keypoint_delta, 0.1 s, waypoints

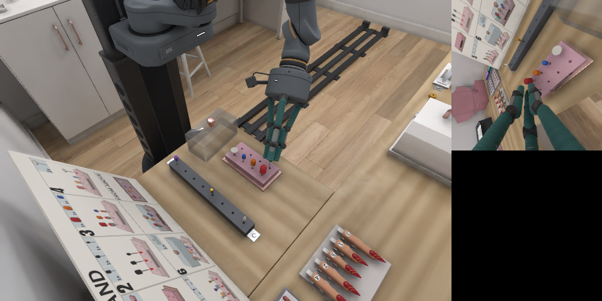R 89 500 386, -25 67 -70, -69 38 62, 12. Base. Camera 577, -3 78 63, 100 4 0

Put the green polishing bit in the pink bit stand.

R498501500500504503508500497 B500500500
